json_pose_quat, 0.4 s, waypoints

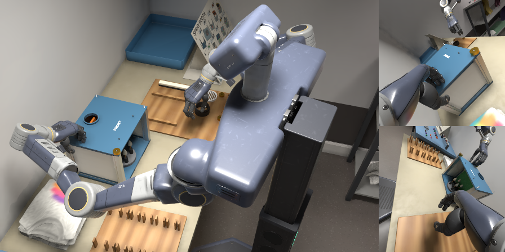R 342 -298 943, 0 1 -100, 38 92 1, 37, tips 15 21 124, 24 73 125, 7 73 125, -10 40 66, -21 39 59. L 600 103 1006, 0 -22 -97, 7 97 -22, 34, tips 15 -22 124, 21 -71 125, 4 -71 125, -12 -72 121, -27 -73 109. Base. Camera -188 720 2055, 34 -61 -72, -87 -48 0
{"right": {"position": [0.342, -0.298, 0.943], "rotation": [0.000, 0.196, 0.981, 0.005], "gripper": 0.037, "thumb": [0.015, 0.021, 0.124], "index": [0.024, 0.073, 0.125], "middle": [0.007, 0.073, 0.125], "ring": [-0.010, 0.040, 0.066], "little": [-0.021, 0.039, 0.059]}, "left": {"position": [0.600, 0.103, 1.006], "rotation": [0.002, 0.036, 0.993, -0.112], "gripper": 0.034, "thumb": [0.015, -0.022, 0.124], "index": [0.021, -0.071, 0.125], "middle": [0.004, -0.071, 0.125], "ring": [-0.012, -0.072, 0.121], "little": [-0.027, -0.073, 0.109]}, "base": [0.000, 0.000, 0.000]}

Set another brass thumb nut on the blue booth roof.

{"right": {"position": [0.314, -0.386, 0.913], "rotation": [-0.002, 0.077, 0.997, -0.001], "gripper": 0.038}, "left": {"position": [0.600, 0.104, 0.998], "rotation": [-0.002, 0.036, 0.994, -0.104], "gripper": 0.035, "middle": [0.005, -0.073, 0.126]}}
